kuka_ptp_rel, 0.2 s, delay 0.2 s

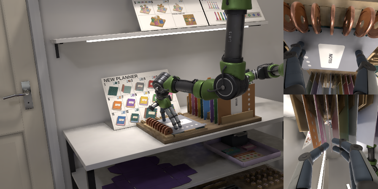R joints 25 17 63 -97 75 -15, 573 -205 945, -3 98 -20, -100 -3 2, 7, tips 0 -13 146, 12 11 147, -12 11 146. L joints 19 -3 97 29 -63 157, 489 277 832, -4 -26 -97, 100 -7 -2, 126, tips 0 75 145, 12 -75 146, -12 -74 146. Torso joints 697. Base. Camera -796 1016 1295, 89 -41 -21, -43 -90 -8

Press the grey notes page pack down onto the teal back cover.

R: GRIP(7.0)
L: PTP_REL {A1 0.23, A2 -0.07, A3 0.07, A4 0.11, A5 -0.11, A6 -0.22}
L: SET_index({index_x 0.0, index_y 1.1, index_z 1.1})
